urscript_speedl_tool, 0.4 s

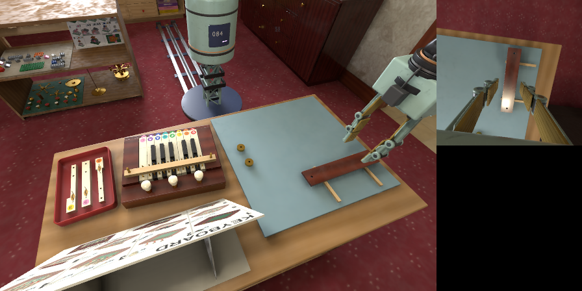R 422 449 367, -2 100 1, 33 1 -94, 66. Camera 1332, 2 78 62, 100 -2 0

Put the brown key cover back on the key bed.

speedl(in_tool([0.048, 0.011, 0.109, 0.00, 0.00, -0.02]), a=5)
rq_move(160)
